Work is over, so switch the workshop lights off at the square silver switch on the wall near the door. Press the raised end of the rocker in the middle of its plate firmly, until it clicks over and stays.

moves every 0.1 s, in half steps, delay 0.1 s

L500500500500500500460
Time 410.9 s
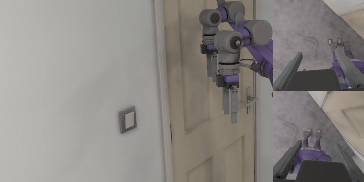C514 R572598669500600500494500600080e640596693 L570608573500600500494500600080e647595605

L494502503500502502460
L487502506503504508460
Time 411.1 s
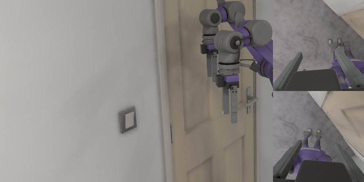C514 R572598669500600500494500600080e640596693 L570608573500600500494500600080e647595605

L472506514504508516460
L457510523508514523460
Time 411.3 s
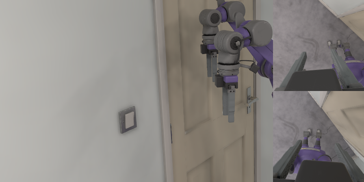C514 R572598669500600500494500600080e640596693 L568608574496600502496498600051e647595605

L442512531511516529460
L431514535511516531470
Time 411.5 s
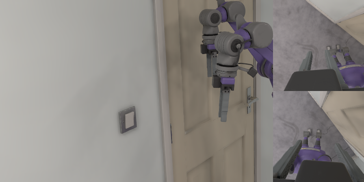C514 R572598669500600500494500600080e640596693 L563609577487599505502495600023e650594606

L427514538511518531500
L425514540511518531500
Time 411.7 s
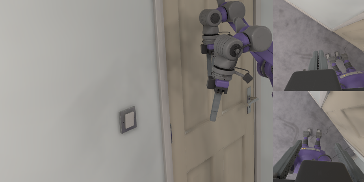C514 R572598669500600500494500600080e640596693 L555611581476597510509492599000e652593607

L427512540511518531500
L427512540511518531500
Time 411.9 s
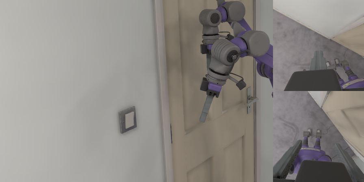C514 R572598669500600500494500600080e640596693 L545613586464592518519489598000e654593608

L427512540511518531500
L429510539511516531500
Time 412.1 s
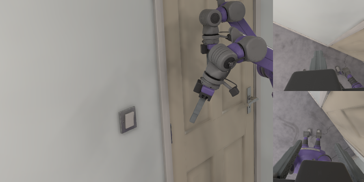C514 R572598669500600500494500600080e640596693 L539614590458588522525488596000e654593609

L429508541511516533500
L429508541511518533500
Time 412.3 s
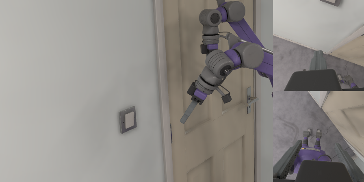C514 R572598669500600500494500600080e640596693 L531615594449581529532487594000e654592609

L432508543511518531500
L432508543511518531500
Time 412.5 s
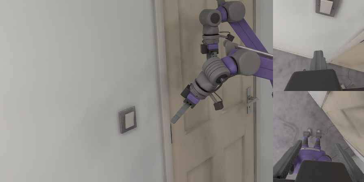C514 R572598669500600500494500600080e640596693 L523616599442574536540488591000e654593609

L432506543511516531500
L432506543511516531500
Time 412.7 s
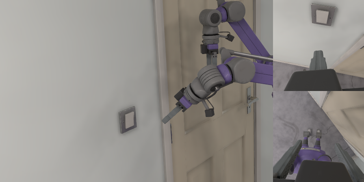C514 R572598669500600500494500600080e640596693 L516617603437565542548489587000e652593609

L434504547509518531500
L436504546509518531500
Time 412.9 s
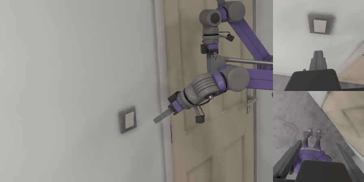C514 R572598669500600500494500600080e640596693 L508617608433556549554492584000e649594608

L440502544511516529500
L444500543510514525500
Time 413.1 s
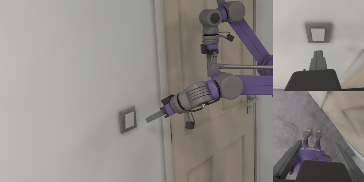C514 R572598669500600500494500600080e640596693 L501618614431546555560496580000e645595607

L453500538507510519500
L464500530504508514500
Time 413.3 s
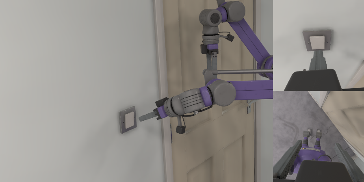C514 R572598669500600500494500600080e640596693 L496618618430538560564498576000e641597606

L475498522
L484498513
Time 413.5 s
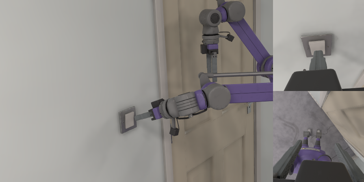C514 R572598669500600500494500600080e640596693 L492617622430535562566500575000e636600606

L493500507
hold
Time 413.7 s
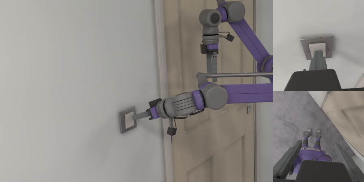C514 R572598669500600500494500600080e640596693 L491617622430535562566500575000e636600606

hold
L500500500
hold
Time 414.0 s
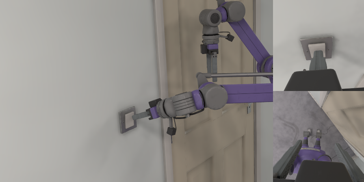C514 R572598669500600500494500600080e640596693 L491617623430535562566500575000e635600606

L498500500
L494502503
L490502504
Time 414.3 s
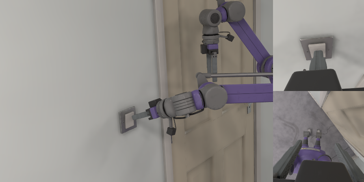C514 R572598669500600500494500600080e640596693 L490618623430535562566500575000e635600606

L488502504
L490502504
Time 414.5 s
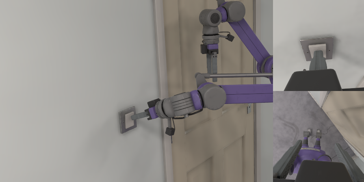C514 R572598669500600500494500600080e640596693 L489618623430535562566500575000e634601606

L491500505
L493500505
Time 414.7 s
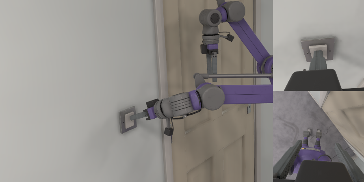C514 R572598669500600500494500600080e640596693 L488618624430535562566500575000e633601606

L493500505
L491500505
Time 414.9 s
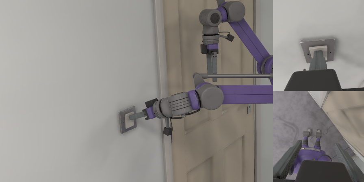C514 R572598669500600500494500600080e640596693 L487618624430535562566500575000e633602606

L489500508
L491502507
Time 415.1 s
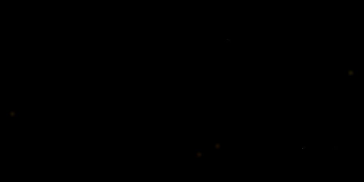C514 R572598669500600500494500600080e640596693 L486618625430535562566500575000e632602606

L500500500
hold
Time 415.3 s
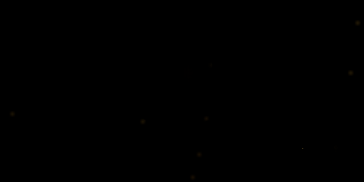C514 R573598669500600500494500600080e640596693 L487618625430535562566500575000e631602606

hold
hold
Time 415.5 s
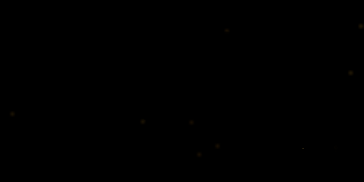C514 R572598669500600500494500600080e640596693 L486618625430535562566500575000e632602606

hold
hold
L515502490
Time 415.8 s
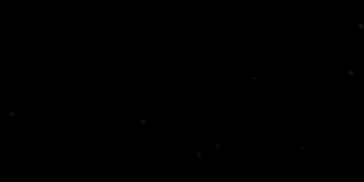C514 R572598669500600500494500600080e640596693 L486618625430535562566500575000e632602606

L531502475500500500540
L551500454500500500540
